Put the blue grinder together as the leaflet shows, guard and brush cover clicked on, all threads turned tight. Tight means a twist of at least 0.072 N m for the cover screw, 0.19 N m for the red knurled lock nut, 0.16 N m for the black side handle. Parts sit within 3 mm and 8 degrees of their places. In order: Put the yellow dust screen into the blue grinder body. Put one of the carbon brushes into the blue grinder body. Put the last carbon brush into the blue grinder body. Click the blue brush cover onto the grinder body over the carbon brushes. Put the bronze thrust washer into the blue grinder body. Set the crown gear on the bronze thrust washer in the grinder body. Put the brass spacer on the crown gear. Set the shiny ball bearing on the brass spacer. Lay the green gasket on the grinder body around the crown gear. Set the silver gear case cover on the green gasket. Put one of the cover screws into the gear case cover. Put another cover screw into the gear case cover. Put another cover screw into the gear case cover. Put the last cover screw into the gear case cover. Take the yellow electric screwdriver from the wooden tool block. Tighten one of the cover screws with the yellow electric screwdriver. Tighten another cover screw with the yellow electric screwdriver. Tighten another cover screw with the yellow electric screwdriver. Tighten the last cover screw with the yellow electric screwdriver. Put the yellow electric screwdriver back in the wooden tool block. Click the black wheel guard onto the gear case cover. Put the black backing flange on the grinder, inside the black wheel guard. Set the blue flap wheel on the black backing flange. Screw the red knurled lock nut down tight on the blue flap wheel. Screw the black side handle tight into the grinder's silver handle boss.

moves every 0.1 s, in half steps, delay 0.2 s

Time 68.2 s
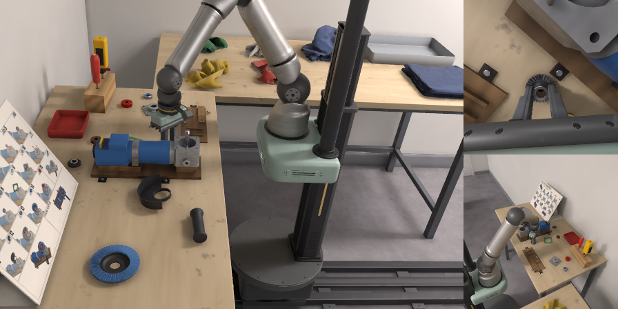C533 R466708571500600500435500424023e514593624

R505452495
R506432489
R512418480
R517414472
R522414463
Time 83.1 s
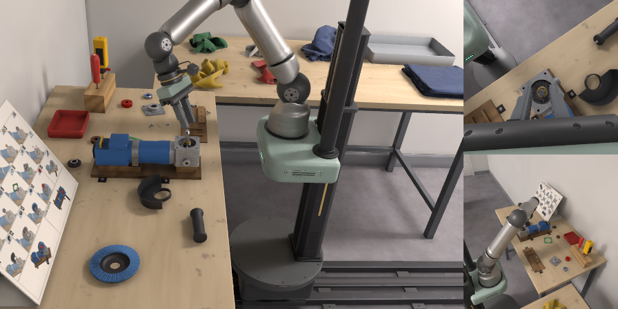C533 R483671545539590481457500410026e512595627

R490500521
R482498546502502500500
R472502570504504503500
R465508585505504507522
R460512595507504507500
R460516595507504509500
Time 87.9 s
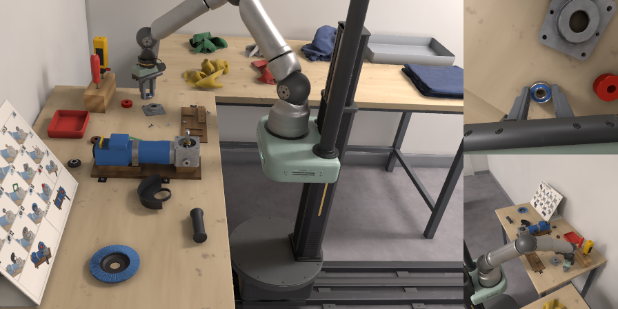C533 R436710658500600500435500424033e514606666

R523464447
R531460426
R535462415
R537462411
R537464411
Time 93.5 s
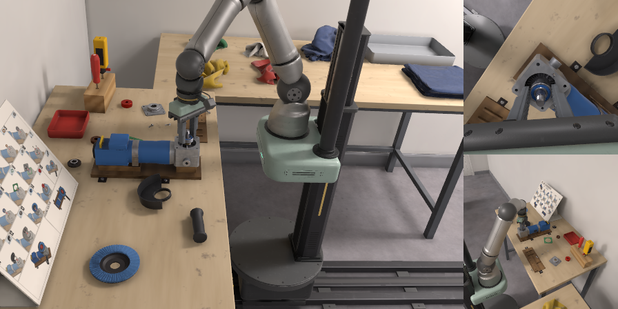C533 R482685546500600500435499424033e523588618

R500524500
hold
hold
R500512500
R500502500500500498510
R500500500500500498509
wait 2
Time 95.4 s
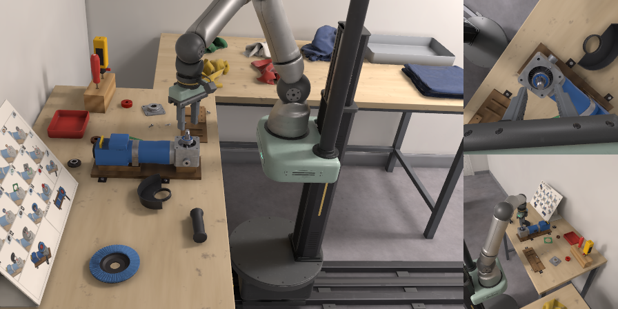C533 R482672546501600500435500424042e528585619

hold
R480502511500506500500
R459506526500514500500
R439520538500532500500
R426534544500548500540
R421542546500556500540
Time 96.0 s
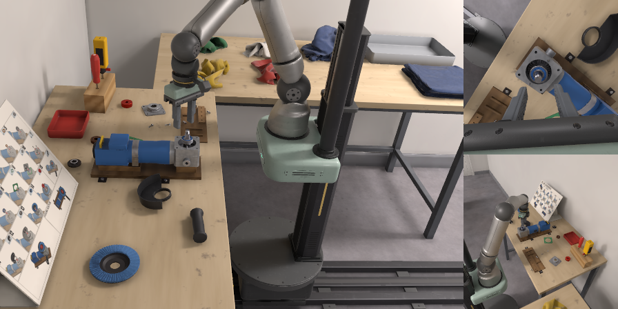C533 R478673549501600500431500427042e526586620

R425542546502560502540
R432544543502562502514
R430544541500562500500
R430546543500560500500
R430548545500560502500
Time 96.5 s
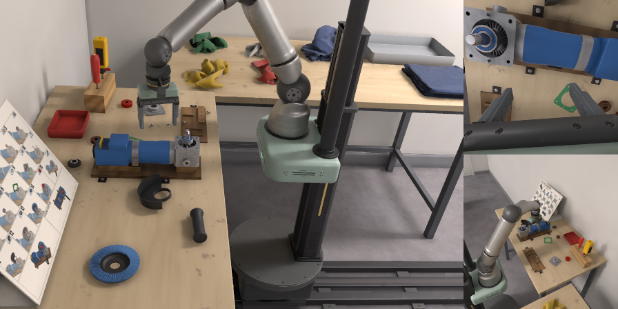C533 R457684561500600500404500473089e517591620

R430548543500556502500
R435546540500546500500
R448538532502530500500
R466524523502514500500
R484512510
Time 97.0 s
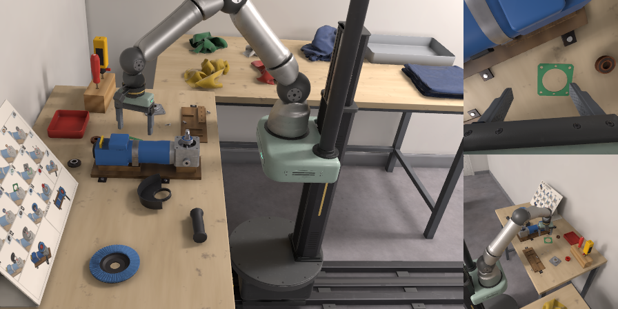C533 R438697573500600500404500527089e505600620

hold
R500500500500500502500
hold
hold
R500522500e489512506
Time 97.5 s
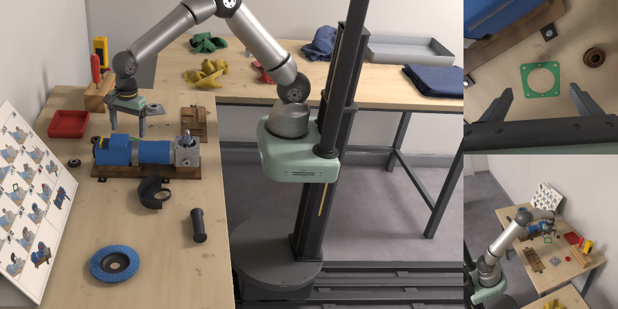C533 R433700576500600500406500533089e502603620

R500544500e481520505
R498542500e484516499
R500524498
R500518500
R500518502
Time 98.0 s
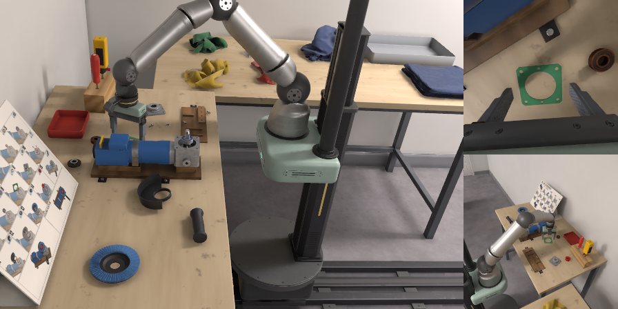C533 R433707576500600500406500533089e499606621

R500510500
R500504500
R500502500500500500483
hold
hold
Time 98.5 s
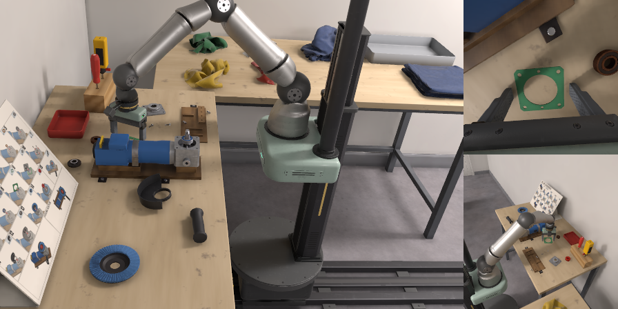C533 R433710576500600500406500533088e498607620

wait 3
R500490500500500500497
R502476498
R509456493500498500500
R520438489500494500500
R532428481500490500500
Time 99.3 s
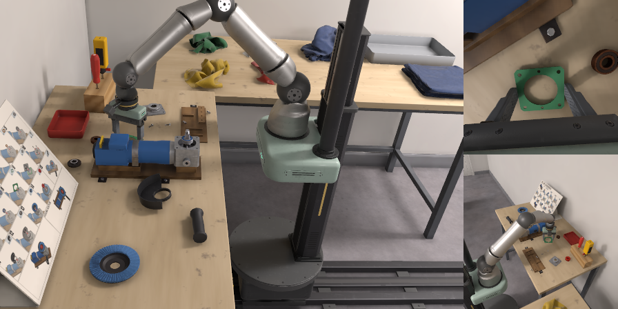C533 R433708576500600500406500533073e499606621

R543424473500486500500
R552428468500484500500
R559432465500482498500
R561438462500480498500
R566444458500480500500
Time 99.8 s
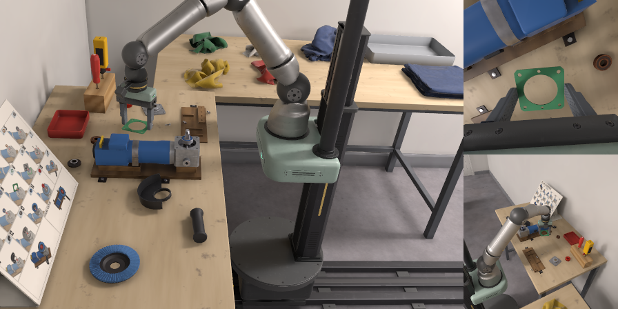C533 R443689570500600500403500523073e510596620

R570452457500482500500
R572458455500482500500
R575464454500482500500
R579472452500482498500
R575486454500486498500
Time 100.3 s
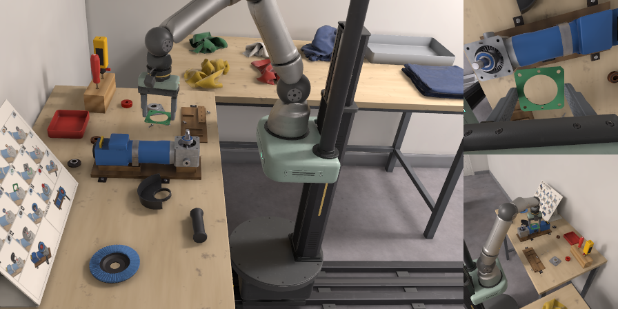C533 R462674558499600500400499505073e524587618

R568502459500490500500
R550514470500492500500
R527522484
R509516493
hold
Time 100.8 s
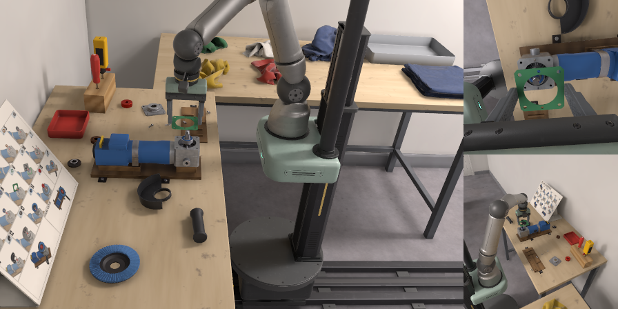C533 R481671547499600501400499492073e533583615

hold
hold
hold
R500522502
R500542502500500498500
R500544500
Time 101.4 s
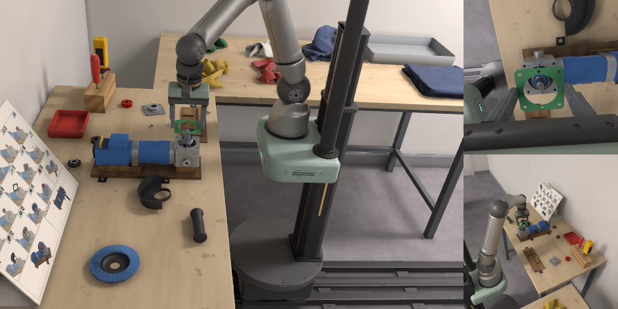C533 R482673546500600500400500492073e533584614

R500534500
R500524500
R500516500
R500512500
R500510500
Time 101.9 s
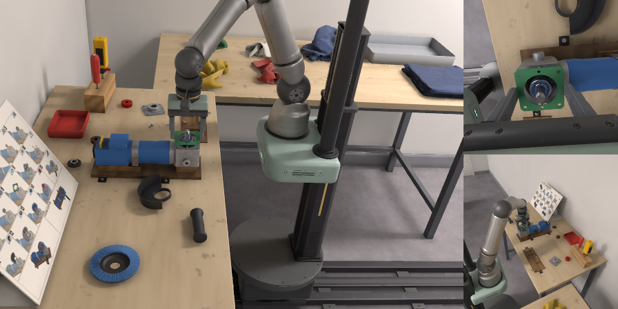C533 R482683546501600501400501492073e528586613

R500506500
hold
hold
R500504500
R500508500
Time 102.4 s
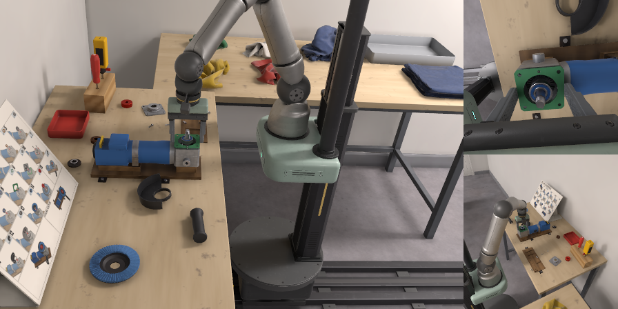C533 R482685546501600501400501492073e527586613

R500508500
R500504500
R500502500
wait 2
R500502500500500500510
hold
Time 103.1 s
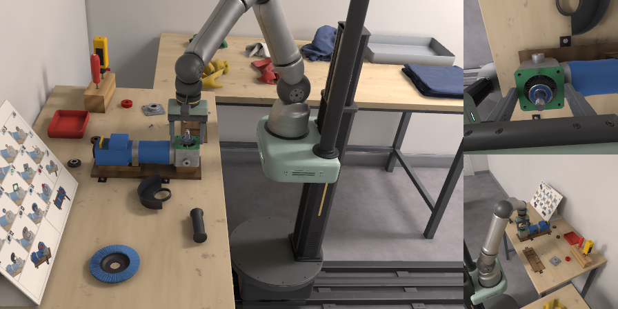C533 R482687546500600501400500492073e527586612

hold
hold
R500498500
R500494500
R500476500
R500450500
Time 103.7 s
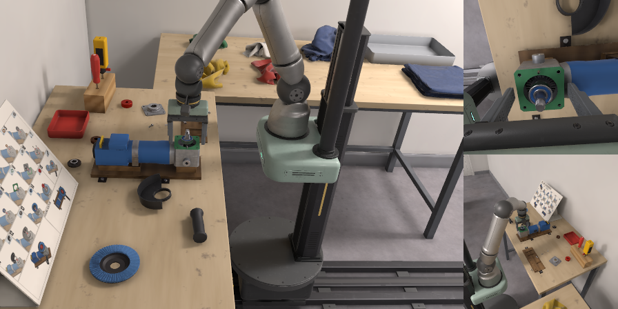C533 R482687546500600501400500492083e527586612

R500438500
R500444500
R500462500
hold
R500498500
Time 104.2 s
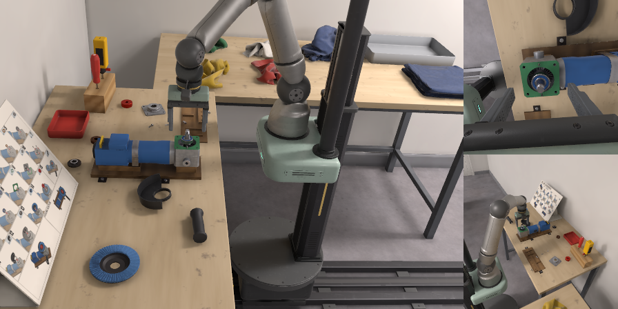C533 R482675546500600500400500492083e532584614

hold
hold
R490498521500504500500
R480498545500508500500e509494522
R470504572500518500500e514492527
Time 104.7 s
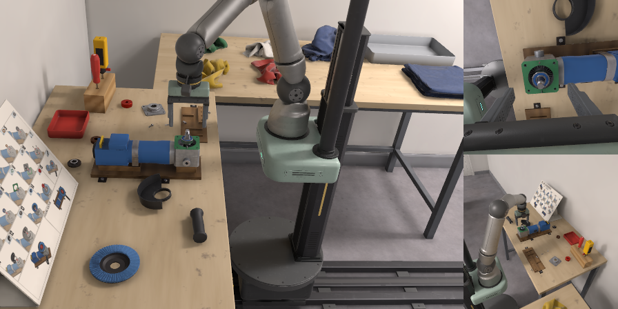C533 R482672547500600501400501492083e533584614

R463512587500528500505
R463516589500532500500
R463518585500536500500
R466520580500536500500
R467520576500536500500
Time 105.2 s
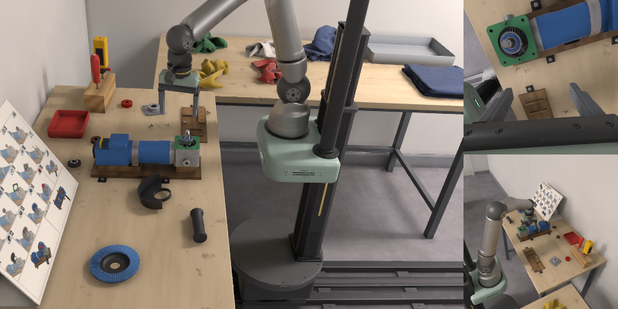C533 R473675568501600500401501516088e537582620

R467520574500536500500
R470520570502536502500
R472520568502536502500
R470522568500536500500
R470524570500536500500
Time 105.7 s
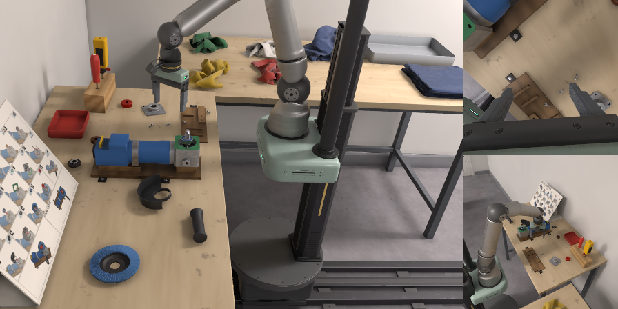C533 R464681589500600500413500549088e537582624

R470522570500536500500
R470524572500536500500
R467528574500536500500
R465530577500536502500
R464532581502534502500
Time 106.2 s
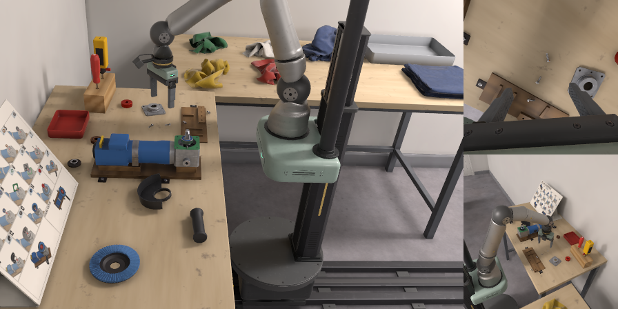C533 R455687609500600500435501576088e532584629

R466536581502532500500
R467538576500528500500
R476534559500518500500
R484524538500508500500
R493512517
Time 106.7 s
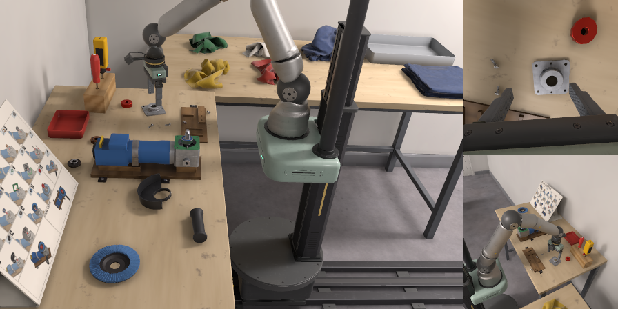C533 R446697630500600500461500592088e523589636

R497504506
hold
hold
R502518498
R502536498
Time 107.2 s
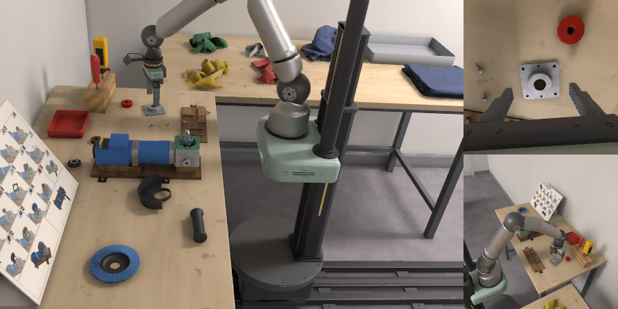C533 R444700634500600500463500593088e520591638

R502540498e484512510
R502534500e486512510
R500526500500502502500e489508506
R500520500
R500510500
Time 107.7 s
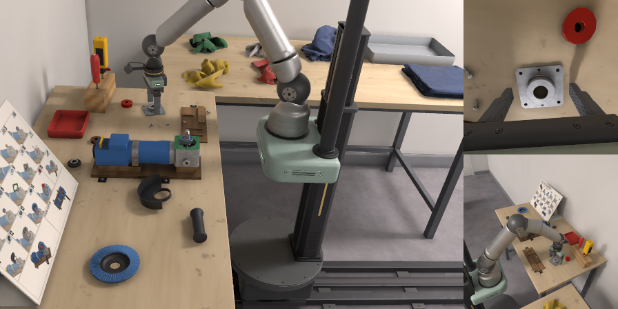C533 R445708634500600500463500593088e516593639

R500504500
hold
R500500500500500500479
hold
hold
hold
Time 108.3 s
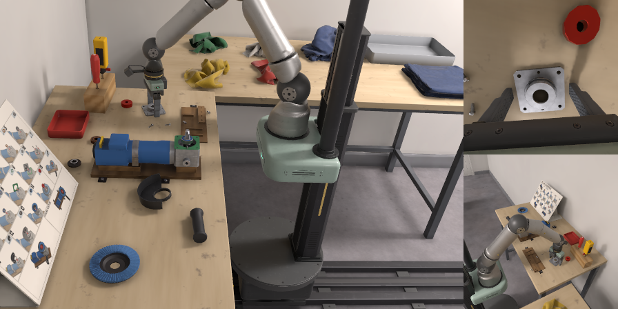C533 R445710634499600500463500593075e515594640

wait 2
R500488500500500500490
R503476496500498500500
R513464474500494500500
R521456449500488500500
R530452430500478500500
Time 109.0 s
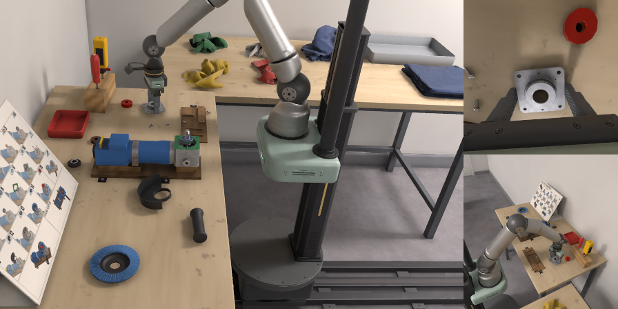C533 R445707633499600500462500593073e516593639

R534450420500470498500
R534452419500466498500
R532456420500464500500
R533460426500464500500
R530462428500464500500
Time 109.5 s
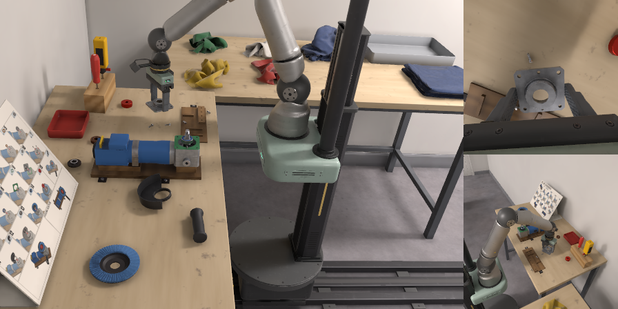C533 R454694612499600500440500580073e527586632

R530464430500464500500
R530466432500464498500
R528468432500464498500
R528468432500464500500
R530470430498464500500
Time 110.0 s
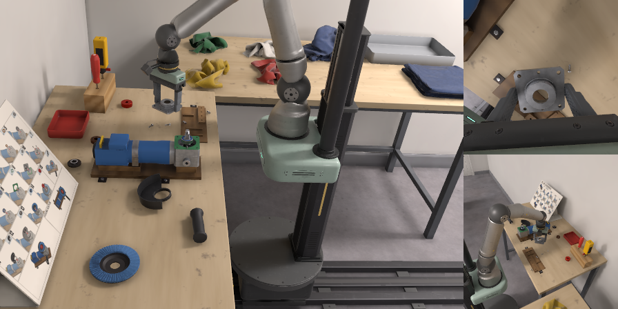C533 R463683592500600500416500554073e535582626

R530470430498466500500
R529472426500466500500
R533472422500464500500
R534474417500464500500
R537476413500466500500
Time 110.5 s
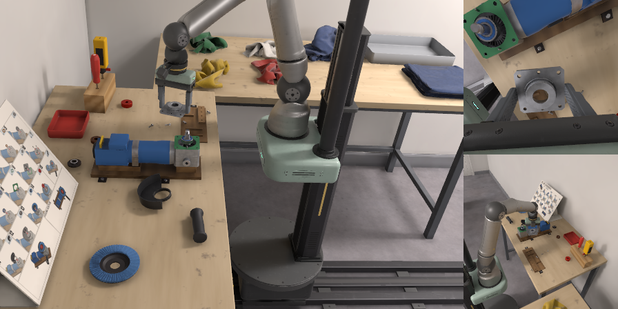C533 R471675572500600500402500522073e539581621

R537484411500468498500
R534494417498474500500
R524508439498486500500e474512487
R516518466500494500500
R506514487
